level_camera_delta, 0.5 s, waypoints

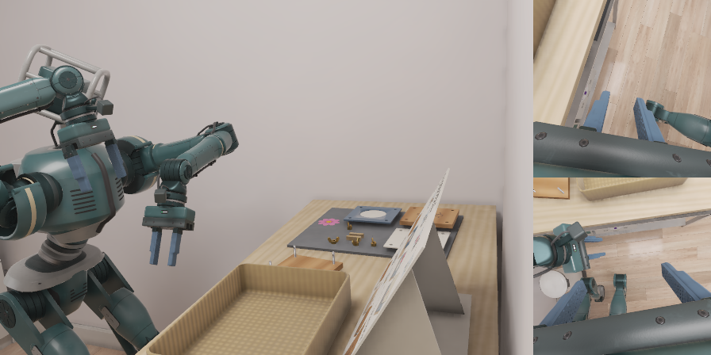R -360 205 1012, 24 97 -8, -31 -1 -95, 110. L -272 414 1058, -17 88 -45, -94 -2 33, 36. Base. Camera 493, -2 22 97, 100 9 0

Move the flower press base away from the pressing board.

R500500500 L500500500 B510499515
